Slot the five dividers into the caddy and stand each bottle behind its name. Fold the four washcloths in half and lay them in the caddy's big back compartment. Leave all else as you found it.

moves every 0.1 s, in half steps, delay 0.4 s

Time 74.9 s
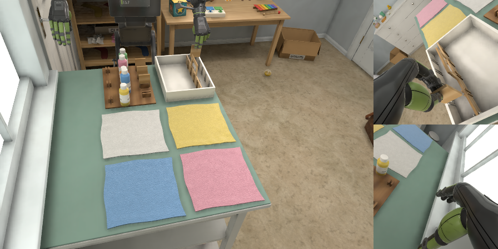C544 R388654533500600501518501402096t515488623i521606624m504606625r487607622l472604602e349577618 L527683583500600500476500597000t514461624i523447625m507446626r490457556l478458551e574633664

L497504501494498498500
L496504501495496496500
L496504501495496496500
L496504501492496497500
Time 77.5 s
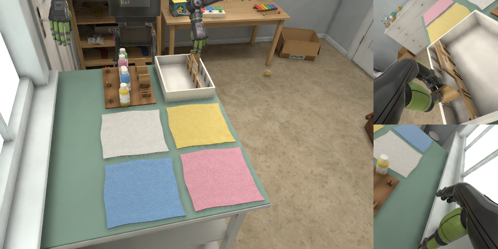C544 R388654533500600501518501402096t515488623i521606624m504606625r487607622l472604602e349577618 L527691583503600493470508595000t515461624i525447625m507446626r490457556l478458551e574636663

hold
hold
L499502502
L499506502
L499510502t505471486i496511495m498519488
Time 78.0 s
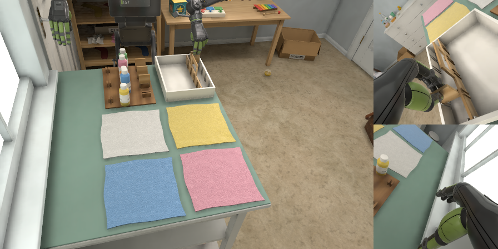C544 R388654533500600501518501402096t515488623i521606624m504606625r487607622l472604602e349577618 L527692583503600493470508595000t515461624i525447625m507446626r490457556l478458551e574636662

L497514501
L497516501
L499518502
L499516502i497513494m500518489e501496498
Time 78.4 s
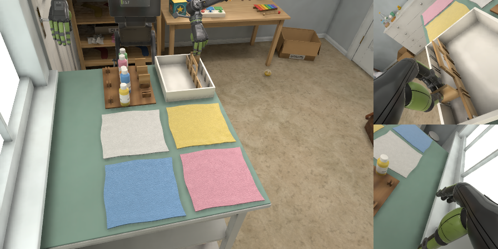C544 R388654533500600501518501402096t515488623i521606624m504606625r487607622l472604602e349577618 L527693583503600493470507595000t515461624i525447625m507446626r490457556l478458551e574636662

L499512502
L499510502
L499508504
L499508502
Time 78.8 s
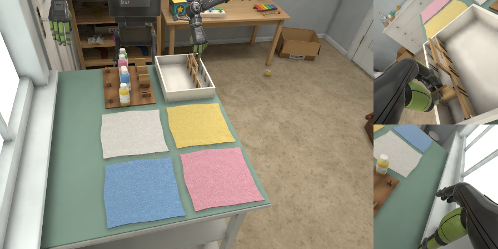C544 R388654533500600501518501402096t515488623i521606624m504606625r487607622l472604602e349577618 L527697583503600493470508595000t514461624i524447625m505446626r490457556l478458551e574637662

L499508502
L499506502
L499504504
hold
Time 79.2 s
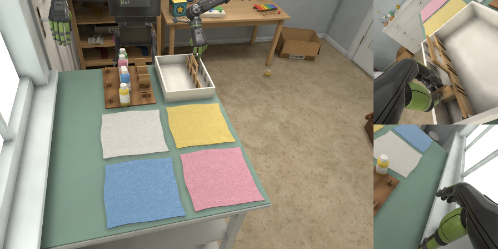C544 R388654533500600501518501402096t515488623i521606624m504606625r487607622l472604602e349577618 L527699582503600493470508595000t514461624i525447625m505446626r490457556l478458551e574637661

hold
L499502504
L499500504t504477490i497509496m500514492
Lt501492498i499503499m500505498
Lt500501500i500499500m499499500
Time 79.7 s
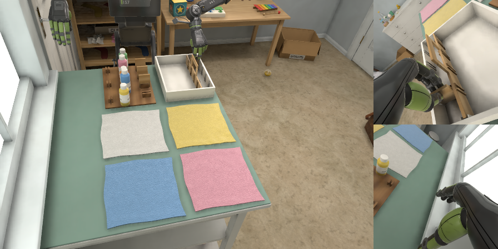C544 R388654533500600501518501402096t515488623i521606624m504606625r487607622l472604602e349576618 L527700582503600493470508595000t514461624i525447625m505446626r490457556l478458551e574637661

Lt500503500i500497500m498497500
L497500501t500505500i500495500m499496500
Lt500510500i500490500m500490499r500502504l500501504
L499496502t501507500i499491500m501491499r500501504l500501503
Li499495500m501495499r500502507l501502506
